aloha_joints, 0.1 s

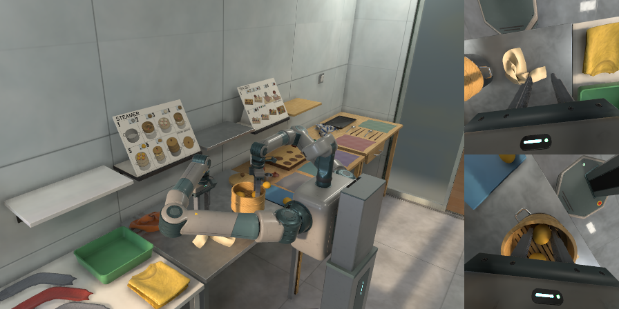R joints 104 30 -88 123 105 -91 46, 465 -85 158, 0 0 -100, -73 68 0, 46. L joints 102 54 -81 119 -74 103 -110, 500 278 197, -1 0 -100, -4 100 0, 50. Torso joints 596. Base. Camera -549 1257 1126, 61 -68 -40, -74 -67 1
[1.777, 0.939, -1.405, 2.073, -1.297, 1.799, -1.921, 0.39, 1.814, 0.518, -1.541, 2.138, 1.824, -1.583, 0.803, 0.36, 0.596, 0.000, 0.000, 0.000]

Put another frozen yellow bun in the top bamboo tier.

[1.777, 0.939, -1.405, 2.073, -1.297, 1.799, -1.921, 0.39, 1.808, 0.520, -1.545, 2.145, 1.813, -1.578, 0.807, 0.36, 0.596, 0.000, 0.000, 0.000]
